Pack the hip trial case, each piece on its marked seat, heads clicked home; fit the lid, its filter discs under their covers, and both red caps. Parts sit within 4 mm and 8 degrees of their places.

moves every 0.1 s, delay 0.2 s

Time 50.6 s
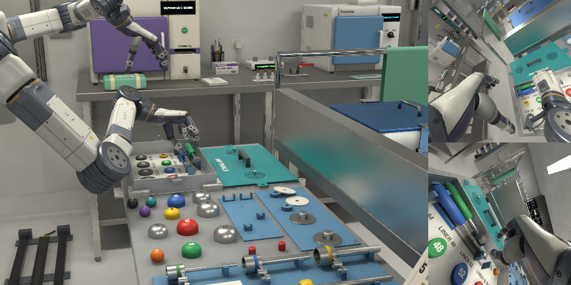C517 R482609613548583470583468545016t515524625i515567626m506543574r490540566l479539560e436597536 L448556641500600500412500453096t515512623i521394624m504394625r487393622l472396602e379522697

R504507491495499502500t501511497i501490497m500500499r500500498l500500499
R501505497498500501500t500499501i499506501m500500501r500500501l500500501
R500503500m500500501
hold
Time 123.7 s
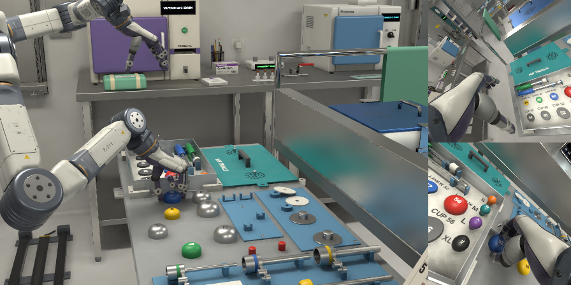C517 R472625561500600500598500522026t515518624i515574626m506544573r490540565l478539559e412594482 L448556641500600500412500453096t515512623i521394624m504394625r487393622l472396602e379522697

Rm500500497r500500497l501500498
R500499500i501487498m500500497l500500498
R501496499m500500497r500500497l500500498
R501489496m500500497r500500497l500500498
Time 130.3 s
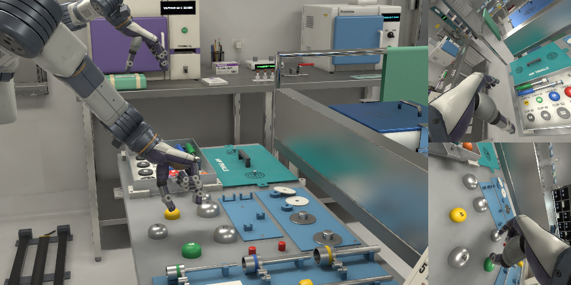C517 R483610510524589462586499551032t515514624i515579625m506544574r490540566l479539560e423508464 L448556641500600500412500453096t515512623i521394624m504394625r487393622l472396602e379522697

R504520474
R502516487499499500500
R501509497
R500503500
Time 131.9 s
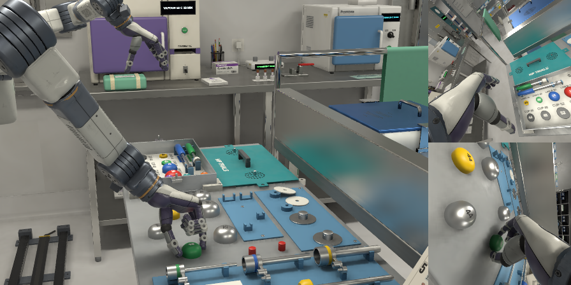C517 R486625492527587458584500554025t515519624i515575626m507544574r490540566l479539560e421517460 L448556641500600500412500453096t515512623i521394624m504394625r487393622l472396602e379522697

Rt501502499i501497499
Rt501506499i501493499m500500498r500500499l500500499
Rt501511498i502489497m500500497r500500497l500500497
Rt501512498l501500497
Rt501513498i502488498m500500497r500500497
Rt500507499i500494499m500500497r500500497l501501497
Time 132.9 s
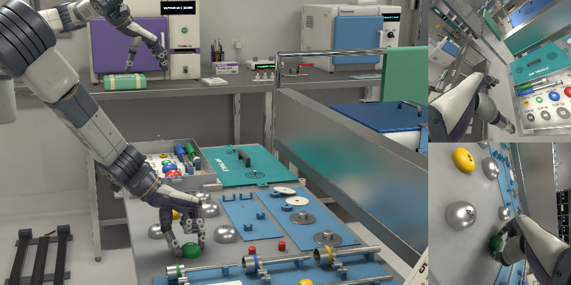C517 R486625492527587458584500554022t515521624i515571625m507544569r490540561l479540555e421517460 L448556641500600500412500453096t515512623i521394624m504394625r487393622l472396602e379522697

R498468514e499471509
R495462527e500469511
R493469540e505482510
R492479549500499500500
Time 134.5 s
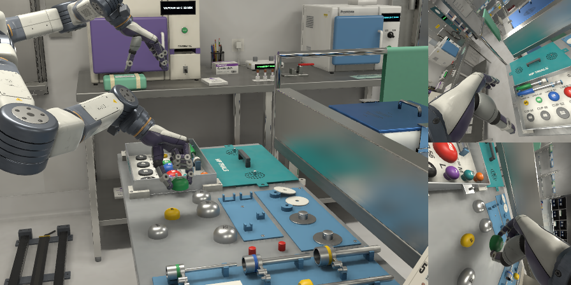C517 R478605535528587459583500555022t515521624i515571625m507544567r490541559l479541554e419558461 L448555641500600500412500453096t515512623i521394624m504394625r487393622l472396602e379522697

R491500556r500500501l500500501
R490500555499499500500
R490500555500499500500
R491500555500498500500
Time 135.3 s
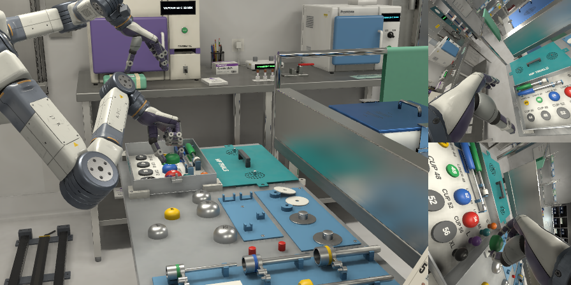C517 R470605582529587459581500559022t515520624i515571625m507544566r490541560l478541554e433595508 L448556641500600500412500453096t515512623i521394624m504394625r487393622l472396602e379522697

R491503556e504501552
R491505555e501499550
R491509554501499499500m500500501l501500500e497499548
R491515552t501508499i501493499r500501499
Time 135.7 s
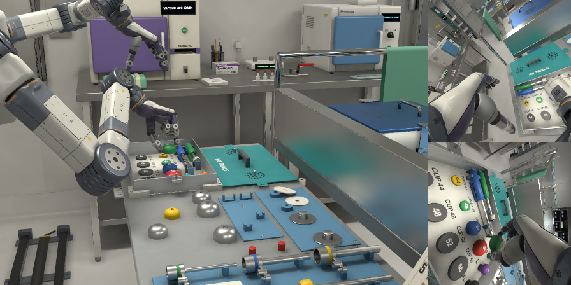C517 R466606605530586459580501560022t515520624i515571625m507544566r490541560l478541554e435597532 L448556641500600500412500453096t515512623i521394624m504394625r487393622l472396602e379522697

R492521546501499500500t501509499i501492499m500501499l501500499
R494526533t501510498i501491498m500501498r500501498l500500498
R497527519t501511498i501489498m500500497r500501498
R499520507t501512498i501488498m500500498r500501498l500501498
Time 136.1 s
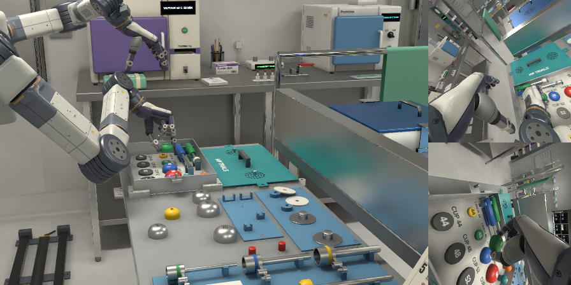C517 R462613626531586460579500561022t515521624i515571626m507544566r490542559l479541554e432597551 L448556641500600500412500453096t515512623i521394624m504394625r487393622l472396602e379522697

R500511501t500511498i501489498m500500498r500501498
Rt500507499i501493499
Rt500505499i501495499m500500501r499500500
Rm500500502r500499502l500499501
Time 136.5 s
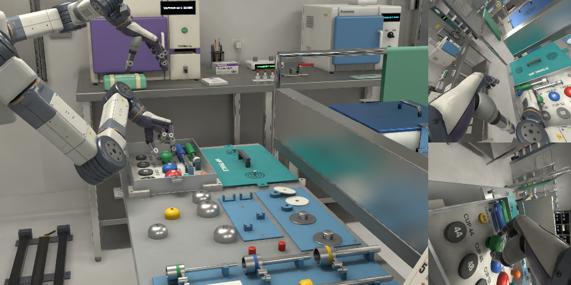C517 R462620629531587460579500561021t515521624i515571626m507545563r490543557l478542551e429599553 L448556641500600500412500453096t515512623i521394624m504394625r487393622l472396602e379522697

Rm500500503l501499502
R500501500r500499502
R501503500499500501500
R501505500
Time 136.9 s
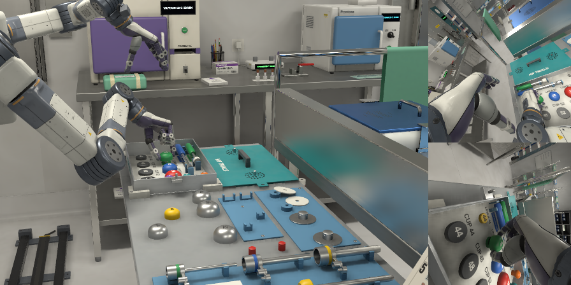C517 R462620629531587461579500561022t515520624i515571626m507544566r490542558l478541553e429599553 L448556641500600500412500453096t515512623i521394624m504394625r487393622l472396602e379522697

R501506501
R500507500
R500507500
R500505500t500504499i500496499
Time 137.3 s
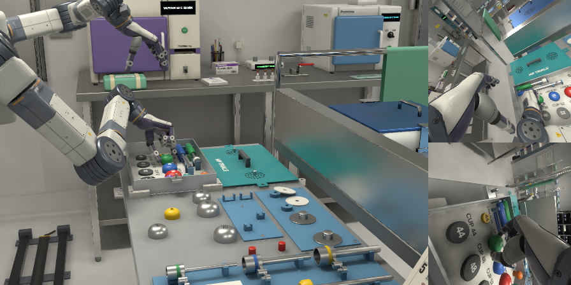C517 R462622630530587460579501561022t515520624i515571626m507545566r490542559l479541553e429599553 L448556641500600500412500453096t515512623i521394624m504394625r487393622l472396602e379522697

Rt500501500i500499500
Rt500498500i500502500
Rt500497500i500503500
Ri500503500
Rt500499500i500503500
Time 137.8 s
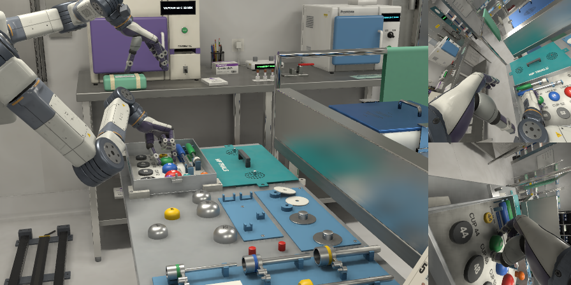C517 R462624629530587460579501561024t515519624i515572626m507545566r490542559l479541553e428600553 L448556641500600500412500453096t515512623i521394624m504394625r487393622l472396602e379522697

Rm500499504r500500502l500499502
R500496499t500501500i500501500m500499505r500501503l500500503
R500484496m500500506r500500504l500500503
R501474490t500499500i500502500m500500504r500500502l500500503
R503469476502501502500r500500502e512495483
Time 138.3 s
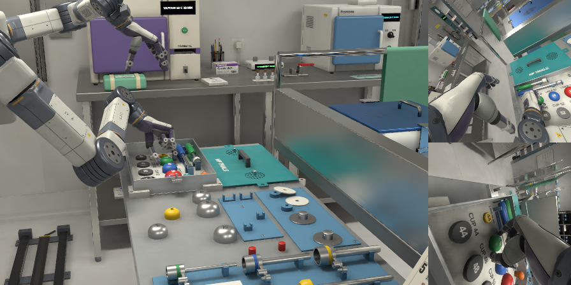C517 R462623629530587460579501561027t515518624i515576626m507543570r490542561l478540555e428600553 L448556641500600500412500453096t515512623i521394624m504394625r487393622l472396602e379522697

R505471461504501503500m500500502r500500502l500500502
R506478451505501504500l500500501
R506486447506501504500r500499501
R507491446507502505500r500499501l500499501
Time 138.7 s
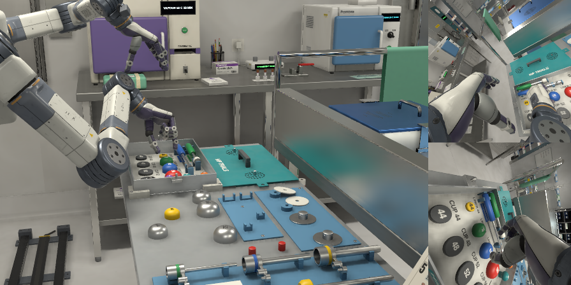C517 R463611618527589463579501561029t515517624i515577626m507544574r490542564l478540558e432598546 L448556641500600500412500453096t515512623i521394624m504394625r487393622l472396602e379522697

R507494447507502505500
R507497446507502506500r500499501
R506498445508502506500r500499501l501500501e488494439
R507499445509502506500
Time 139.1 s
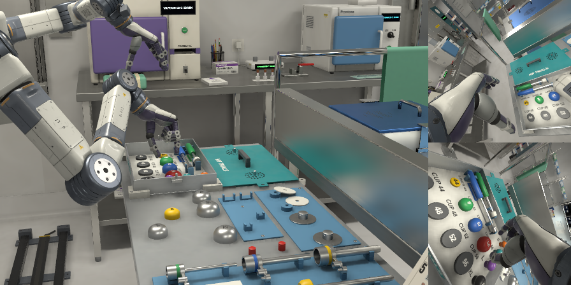C517 R466607595520594473581500559029t515517624i515577626m507544574r490541565l478539559e431600524 L448556641500600500412500453096t515512623i521394624m504394625r487393622l472396602e379522697

R507500445509502506500
R507501445508502506500
R506502445508502506500
R506503446508502505500
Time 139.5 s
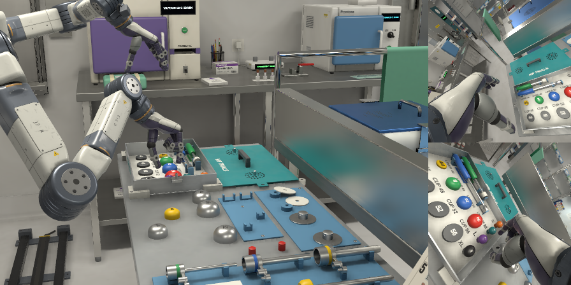C517 R469607572511598485582500557029t515517624i515577626m507544574r490540566l479539560e425597497 L448556641500600500412500453096t515512623i521394624m504394625r487393622l472396602e379522697

R507505447507501504500
R507509447506501504500e459478460
R506514452505501504500
R505520463503501502500
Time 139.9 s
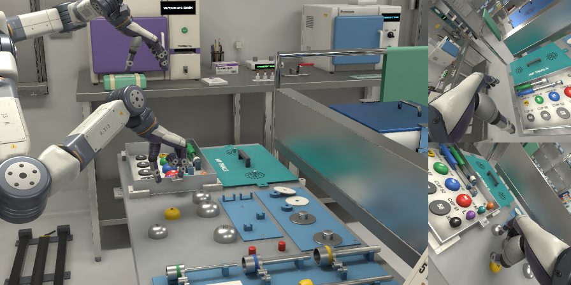C517 R472609550504600495583500555029t515517624i515577626m507544574r490540566l479539560e411586473 L448556641500600500412500453096t515512623i521394624m504394625r487393622l472396602e379522697

R503522475502501501500
R501516488
R501509497
hold
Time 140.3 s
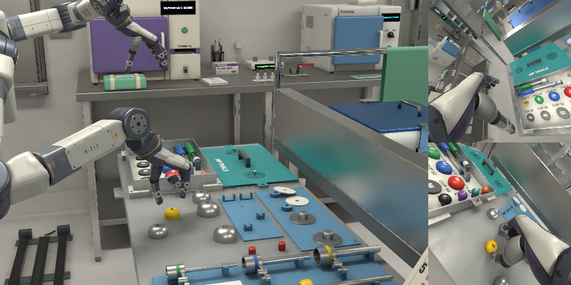C517 R473617536500600500584500554029t515517624i515577626m507544574r490540566l479539560e397583465 L448556641500600500412500453096t515512623i521394624m504394625r487393622l472396602e379522697

R500501500
hold
hold
R500507500
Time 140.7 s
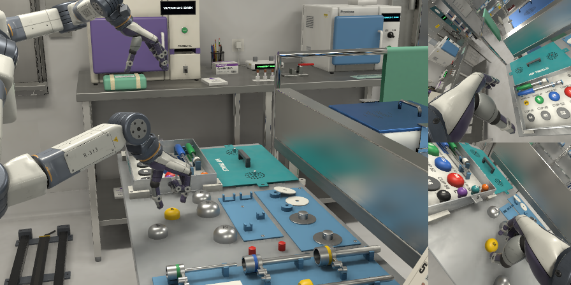C517 R473618536500600500584500554029t515517624i515577626m507544574r490540566l479539560e395583465 L448556641500600500412500453096t515512623i521394624m504394625r487393622l472396602e379522697

R500514500
R500516500
R500512500t500505500i500495500
R500508500
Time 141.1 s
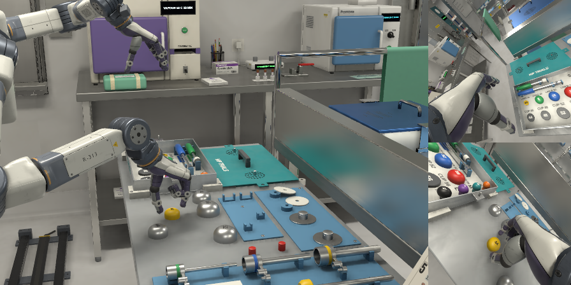C517 R473622536500600500584500554029t515517624i515577626m507544574r490540566l479539560e395584465 L448556641500600500412500453096t515512623i521394624m504394625r487393622l472396602e379522697

R500505500i500494500
Rt500504500i500494500
Rt500504500i500494500
Ri500494500
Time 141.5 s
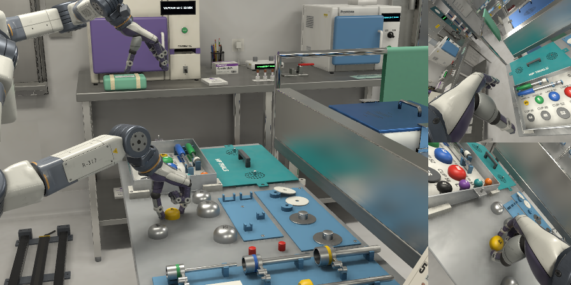C517 R473625536500600500584500554022t515521624i515572626m507544574r490540566l479539560e393585466 L448556641500600500412500453096t515512623i521394624m504394625r487393622l472396602e379522697

Rt500502499i500496499
Rt501506499i501492498m500500498r500500498l500500498
Rt501511498i502489497m500500497r500500497
Rt501512497l501500497
Rt501513497i501489497m500500497r500500497
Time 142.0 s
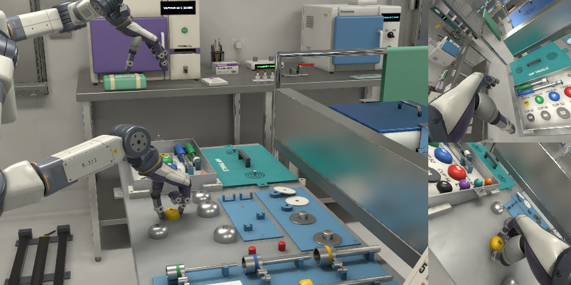C517 R473625536500600500584500554020t515522624i515569626m507544574r490540566l479539560e393585466 L448556641500600500412500453096t515512623i521394624m504394625r487393622l472396602e379522697

Rm500500497r500500497l501501497
R500499500t501512498m500500497
R500496500m500500497r500500497l500500498
R500488501m500500497r500500497l500500498
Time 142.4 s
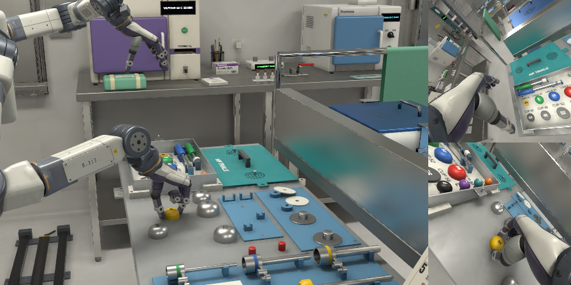C517 R473625536500600500584500554018t515523624i515568625m507544570r490540562l479540556e393585466 L448556641500600500412500453096t515512623i521394624m504394625r487393622l472396602e379522697

R500479503
R499468513m500500497r500501497l500501498
R497463525500499500500
R495469537500498500500
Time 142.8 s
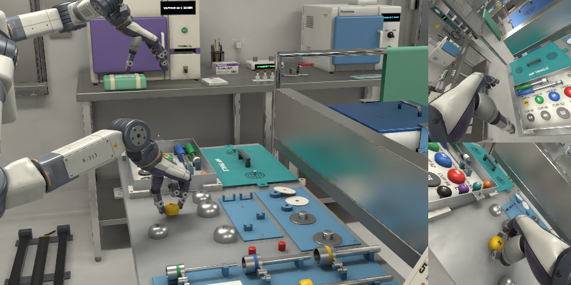C517 R473622536500600500584500554018t515523624i515568625m507544567r490540559l479540554e395584465 L448556641500600500412500453096t515512623i521394624m504394625r487393622l472396602e379522697

R494478546500497501500m500501498r499501499l500501498
R494486551500497501500
R494491552500497500500
R493495553500496500500t500512498r500502499
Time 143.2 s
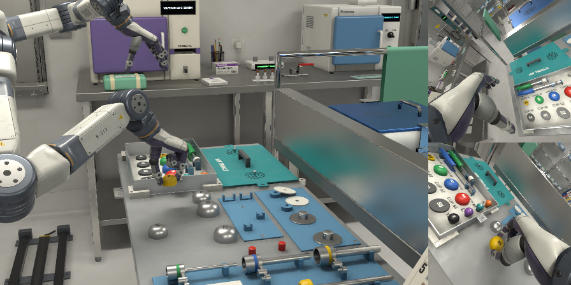C517 R471609548500600500583500556018t515523624i515568625m507544564r490541557l479541552e409583470 L448556641500600500412500453096t515512623i521394624m504394625r487393622l472396602e379522697

R493497554500496500500e527524549
R493499554501495500500e522523552
R493500554501495500500
R493500554501495500500
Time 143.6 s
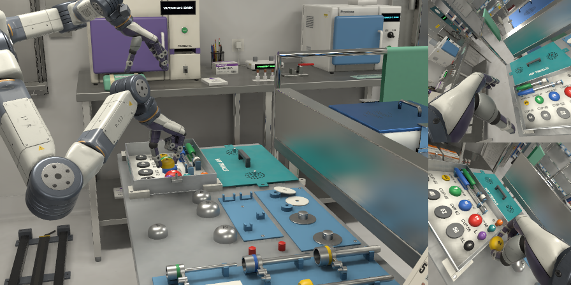C517 R468605573500600499580500560019t515523624i515568625m507545563r490543556l478542551e423591488 L448556641500600500412500453096t515512623i521394624m504394625r487393622l472396602e379522697

R494499554500496500500
R494500553500496500500
R493500553500496500500
R493502553501496500500
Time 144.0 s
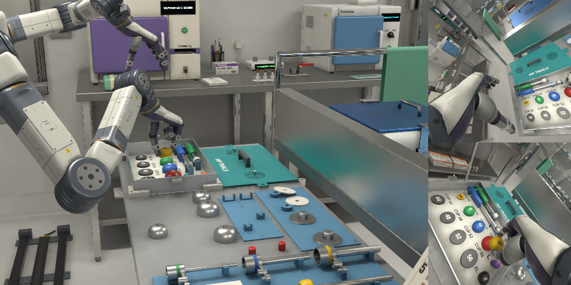C517 R465605596500600500575500566019t515523624i515568625m507545563r490543556l478542551e430598510 L448556641500600500412500453096t515512623i521394624m504394625r487393622l472396602e379522697

R493503553501496499500
R493505553501496499500
R493508552500496500500
R494514550500497500500e504493536
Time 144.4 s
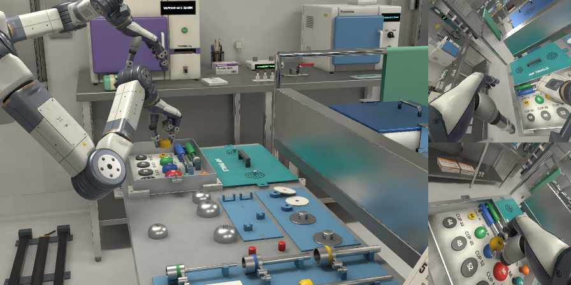C517 R463605616500600500572500570019t515523624i515568625m507545563r490543556l478542551e434599531 L448556641500600500412500453096t515512623i521394624m504394625r487393622l472396602e379522697

R494519548501497500500e506490529
R496525534e500496517
R498527519
R499521508
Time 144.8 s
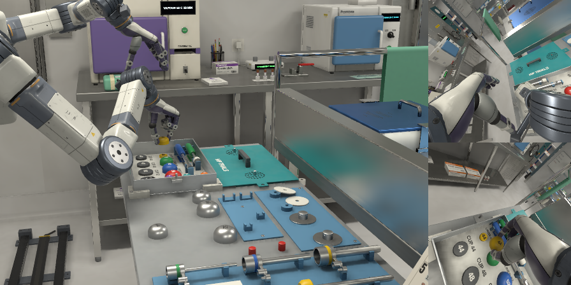C517 R459611640500600499568501574019t515523624i515568625m507545563r490543556l478542551e435596547 L448556641500600500412500453096t515512623i521394624m504394625r487393622l472396602e379522697

R500512502
R500505499
hold
hold
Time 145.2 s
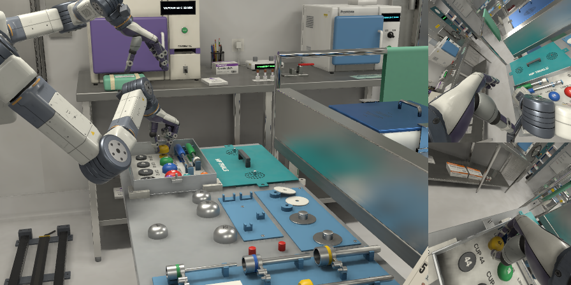C517 R458619646500600500567500574019t515523624i515568625m507545563r490543556l478542551e433597549 L448556641500600500412500453096t515512623i521394624m504394625r487393622l472396602e379522697

hold
R500502501499500500500
R501505501
R501507501499500501500
R500508500
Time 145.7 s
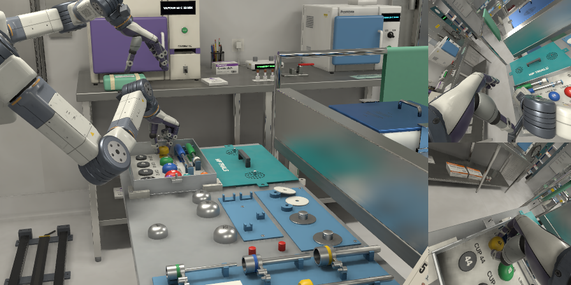C517 R458620646500600500567500574019t515523624i515568625m507545563r490543556l478542551e433597549 L448556641500600500412500453096t515512623i521394624m504394625r487393622l472396602e379522697

R500508500
R500507500t501510498i502492499
Rt500503500i500497500
R499500500t500499500i500501500
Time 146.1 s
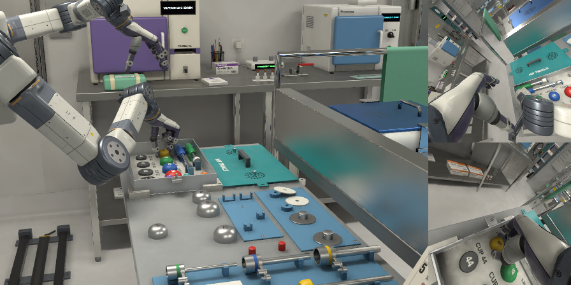C517 R459623646499600499567501574019t515523624i515568625m507545563r490543556l478542551e432598549 L448556641500600500412500453096t515512623i521394624m504394625r487393622l472396602e379522697

Rt500497500i499503500
Rt500497500
hold
hold
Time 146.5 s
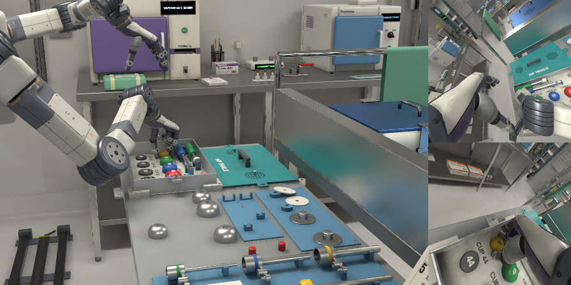C517 R458624646499600499567501574022t514521625i515570625m507545563r490543556l478542551e432598549 L448556641500600500412500453096t515512623i521394624m504394625r487393622l472396602e379522697

R501487499i500501500
R502473496t500496500i500505500m500500501r500499501l500500501
R505463487t500487500i500515500m500499505r500498504l500499504
R508462475500499500500t501488500m500500506l501497504
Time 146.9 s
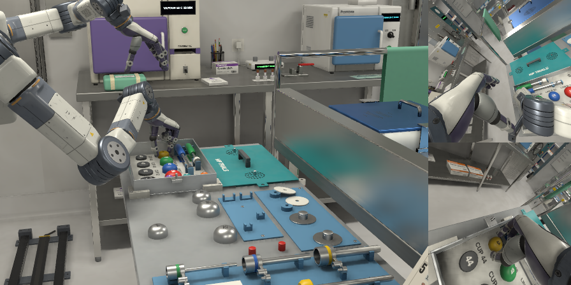C517 R459620645499600499567501574025t514519625i514572626m507545563r490543556l478542551e432598549 L448556641500600500412500453096t515512623i521394624m504394625r487393622l472396602e379522697

R512470464i501510500m499500506r500499507l500499504
R515480456500498500500m499500506r500499505
R517490450499498500500r500500504l500500502
R517496449500498500500m500499504r500500502
